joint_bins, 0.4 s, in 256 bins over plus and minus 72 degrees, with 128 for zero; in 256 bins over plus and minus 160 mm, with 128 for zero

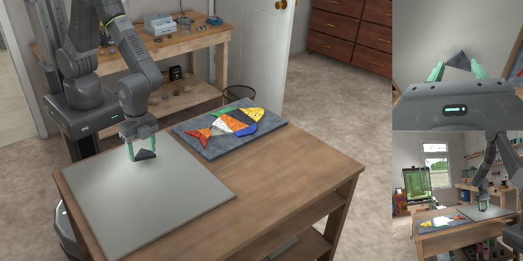R joints -6 41 97 0 42 7, 515 -22 55, 0 0 -100, 2 100 0, 65. Torso joints 483. Base. Camera 1300 -426 719, -65 52 -56, 64 77 -3

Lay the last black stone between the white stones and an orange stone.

114 126 124 128 133 97 128 128 128 128 128
